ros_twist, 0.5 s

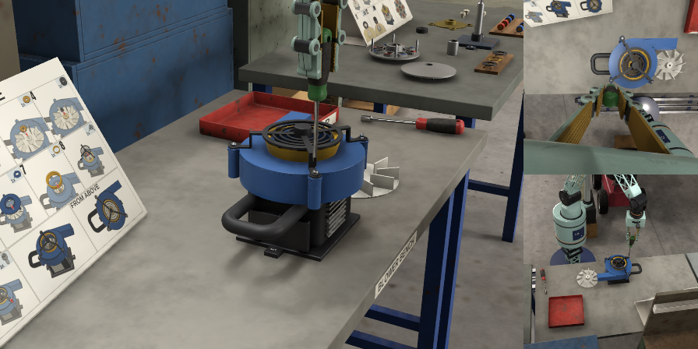R 712 70 324, 0 0 -100, -61 -79 0, 30. Base. Camera 817 1106 603, -3 -92 -40, -100 3 0

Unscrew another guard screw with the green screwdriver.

twist: {linear: {x: 0.002, y: -0.002, z: -0.005}, angular: {x: 0.00, y: 0.00, z: -1.54}}
gripper: {position: 0.000}
cmd_vel: {linear: {x: 0.000, y: 0.000}, angular: {z: 0.000}}
